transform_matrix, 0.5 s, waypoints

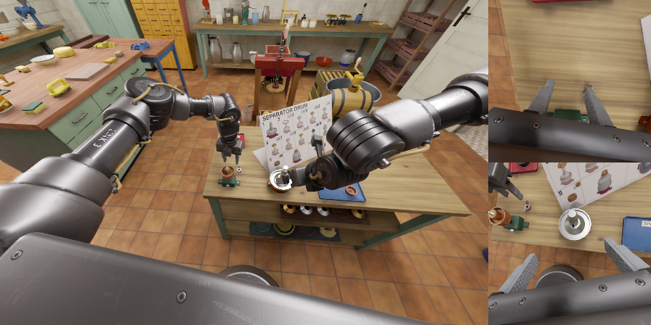R 452 -98 203, 46 20 -87, 41 -91 0, 110. L 609 169 48, 0 0 -100, -5 -100 0, 50. Base. Camera 125 14 647, 62 12 -77, 18 -98 0
right matrix: 0.789 0.408 0.458 0.452 0.354 -0.913 0.203 -0.098 0.501 0.002 -0.865 0.203; gripper: 0.110
left matrix: 0.999 -0.045 0.002 0.609 -0.045 -0.999 0.001 0.169 0.002 -0.001 -1.000 0.048; gripper: 0.050
base: 0.000 0.000 0.000

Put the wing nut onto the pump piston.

right matrix: 0.789 0.409 0.458 0.452 0.354 -0.913 0.204 -0.098 0.502 0.001 -0.865 0.203
left matrix: 0.983 -0.182 0.003 0.589 -0.182 -0.983 0.002 0.129 0.003 -0.002 -1.000 0.048
